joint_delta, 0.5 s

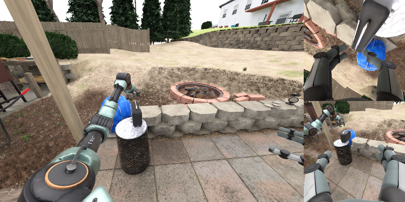R joints 40 20 101 90 -86 54, 574 -118 832, 27 94 -21, 96 -27 0, 113, tips 0 -65 146, 12 64 147, -12 65 147. L joints 53 51 67 34 -92 -41, 612 661 736, 50 23 -84, -84 37 -40, 37, tips 0 29 146, 12 -25 147, -12 -25 147. Torso joints 317. Head 40 28. Camera 123 60 1107, 67 57 -47, 64 -77 0

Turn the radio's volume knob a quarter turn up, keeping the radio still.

R500500500500500500501t500500500i500500500m500500500 L470547470597550371496t500497500i500500500m500500500
